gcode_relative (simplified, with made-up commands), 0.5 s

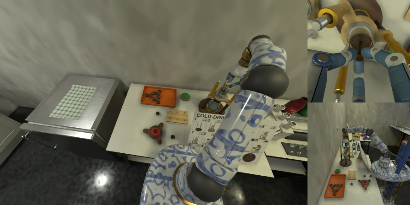R 584 -224 271, 0 1 -100, 30 95 1, 7, tips 0 -10 146, 11 6 146, -10 6 145. Base. Head 8 53. Camera 14 161 775, 59 8 -80, 14 -99 0

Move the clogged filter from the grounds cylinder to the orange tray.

G91 G1 X-0.5 Y0.7 Z1.0 A-0.4 B0.0 C-0.1 S11.5
